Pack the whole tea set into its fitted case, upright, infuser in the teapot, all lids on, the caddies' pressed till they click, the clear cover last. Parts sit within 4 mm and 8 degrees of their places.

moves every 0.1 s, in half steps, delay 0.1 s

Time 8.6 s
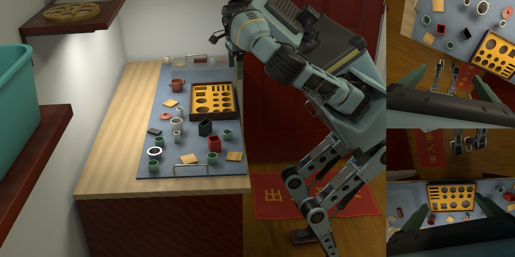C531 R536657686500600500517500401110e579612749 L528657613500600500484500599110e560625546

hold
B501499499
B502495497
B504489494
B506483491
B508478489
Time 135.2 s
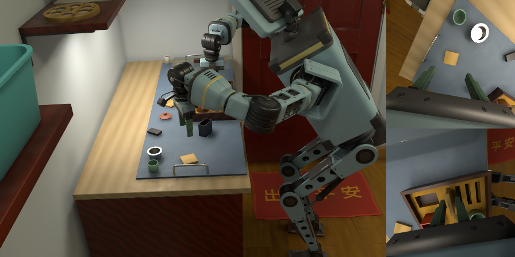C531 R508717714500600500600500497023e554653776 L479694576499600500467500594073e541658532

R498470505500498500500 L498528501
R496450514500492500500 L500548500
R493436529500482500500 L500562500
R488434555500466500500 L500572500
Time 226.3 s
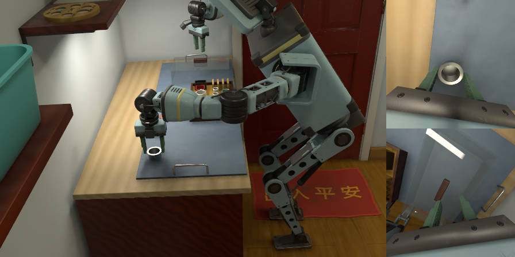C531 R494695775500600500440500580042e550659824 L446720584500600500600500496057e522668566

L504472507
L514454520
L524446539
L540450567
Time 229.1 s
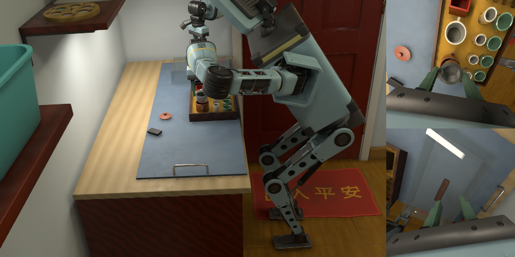C531 R494695775500600500440500580042e550660824 L495703663500600500600500496057e510654587

L496508500
L498510501
L500512500
L502512499
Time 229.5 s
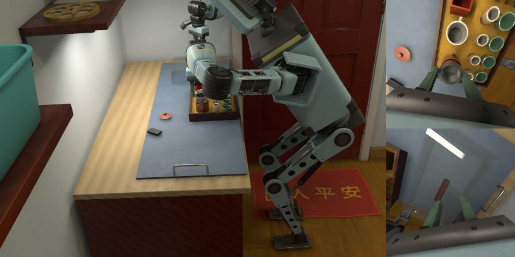C531 R494695775500600500440500580042e550660824 L494704663500600500600500496057e510655587

L502512499
L500512500
L500512500
L500512500
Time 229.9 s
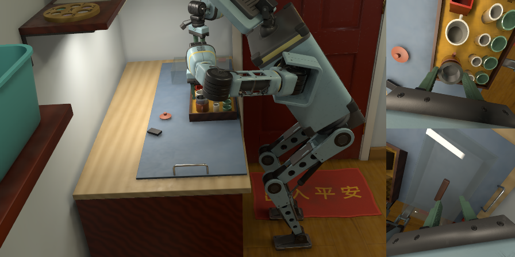C531 R494695775500600500440500580042e550660824 L494707663500600500600500496057e510656586

L500510500e501500497
L500510500e501500497
L500510500e500500500
L500512500
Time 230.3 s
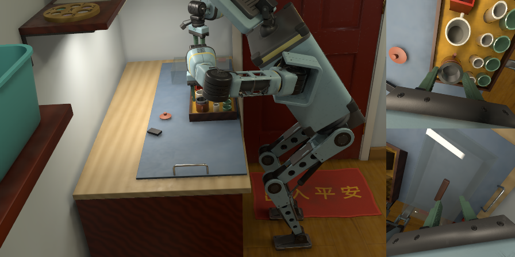C531 R494695775500600500440500580042e550659824 L494709663500600500600500496057e510657586

L500512500
L500510500
hold
hold
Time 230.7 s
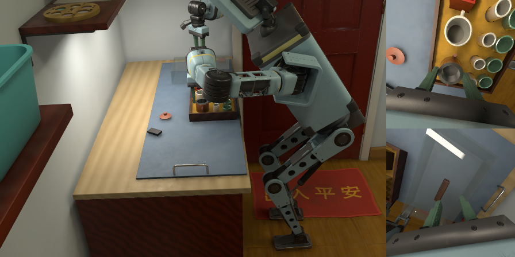C531 R494695775500600500440500580042e550659824 L494711663500600500600500496057e509657586

L500500500
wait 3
L500500500500500500510
L500500500500500500509
hold
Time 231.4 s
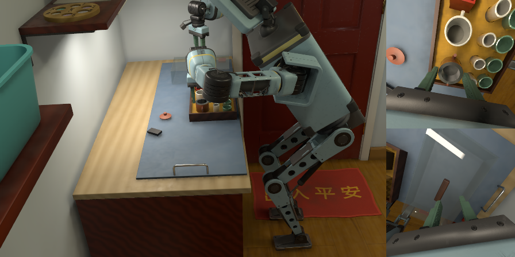C531 R494695775500600500440500580042e550659824 L494711663500600500600500496066e509657586

hold
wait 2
L496486500
L488472500
L464462497
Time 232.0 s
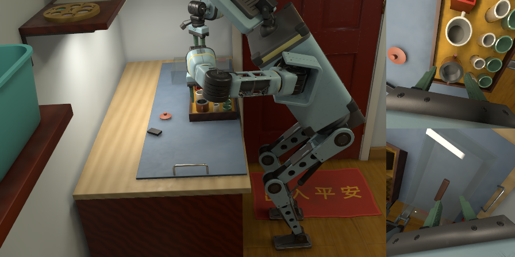C531 R494695775500600500440500580042e550659824 L494709663500600500600500496066e509657586

L435462498
L403482499e488496527
L383508497e483506535
L376526496e480518541
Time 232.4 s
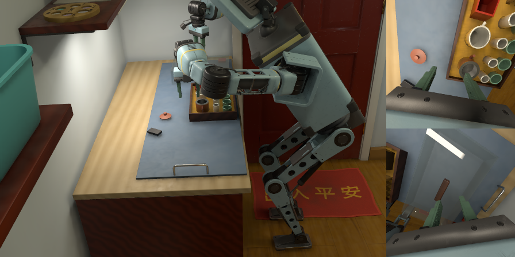C531 R495695775500600500440500580042e550659824 L478704662500600500600500496066e508655590

L382536495e476524550
L407544497
L436546500
L465540499
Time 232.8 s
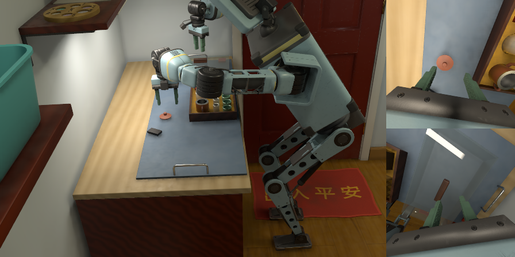C531 R494695775500600500440500580042e550659824 L456712661501600500600499496066e504660599

L486528499
hold
L500504500
hold
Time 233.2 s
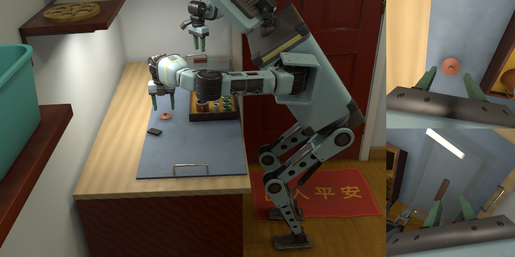C531 R494695775500600500440500580042e550659824 L452717661500600500600500496066e502663602

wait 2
L500510500500500500471
L501522502
L501530502
L501530502
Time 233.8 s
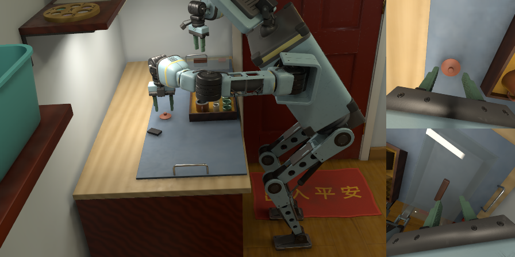C531 R494695775500600500440500580042e550659824 L453719661500600500600500496050e502664602

L500522500
L500514500
hold
L500502500
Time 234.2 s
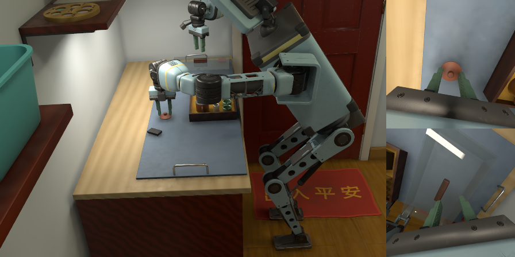C531 R494695775500600500440500580042e550659824 L453724662500600500600500496037e502667602

L500500500
hold
hold
L500500500500500500463
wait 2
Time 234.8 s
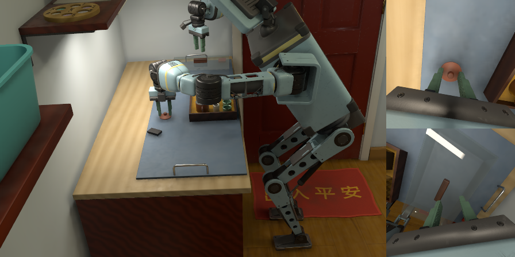C531 R494695775500600500440500580042e550659824 L453724662500600500600500496028e502667602

hold
hold
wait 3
L502488499
L504474500e504478495
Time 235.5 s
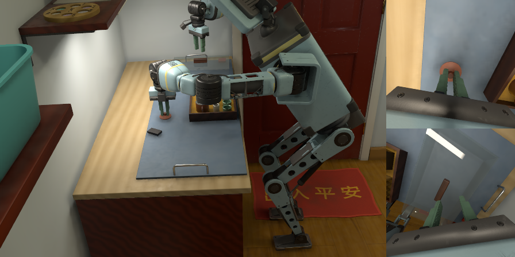C531 R494695775500600500440500580042e550659824 L453724662500600500600500496014e502667602

L519454501
L535440501
L558436502
L579442501
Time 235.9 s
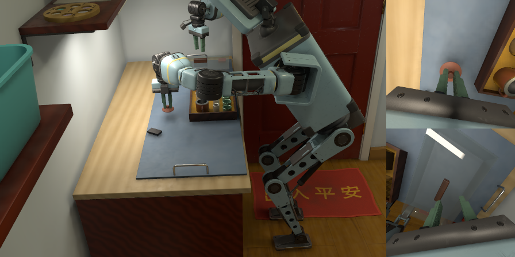C531 R494695775500600500440500580042e550660824 L457715662500600500600500496014e503662599

L590452500
L595460502e521472463
L598468502e521470468
L598474502
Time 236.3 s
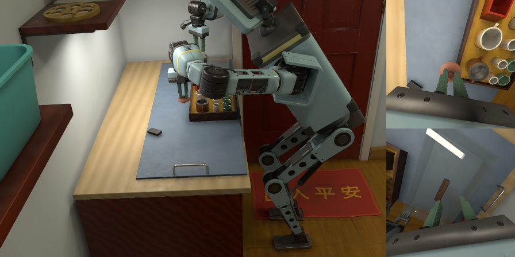C531 R494695775500600500440500580042e550659824 L477703662499600500600501496014e507656591

L584496503
L563514501
L537522500
L514518501
